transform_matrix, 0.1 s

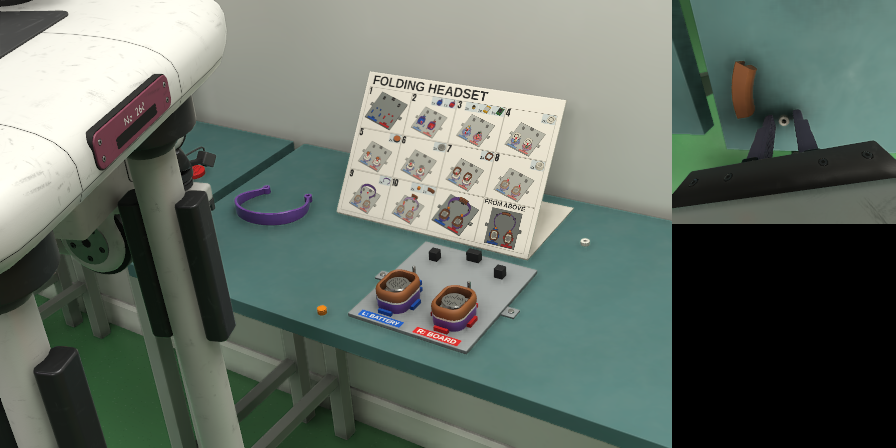R 569 95 751, 0 0 -100, -8 -100 0, 26. Base. Camera -642 -601 1546, 82 29 -49, 27 -96 -10
matrix: 0.997 -0.075 0.000 0.569 -0.075 -0.997 0.000 0.095 0.000 0.000 -1.000 0.751; gripper: 0.026
base: 0.000 0.000 0.000

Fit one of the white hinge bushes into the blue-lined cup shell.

gripper: 0.010
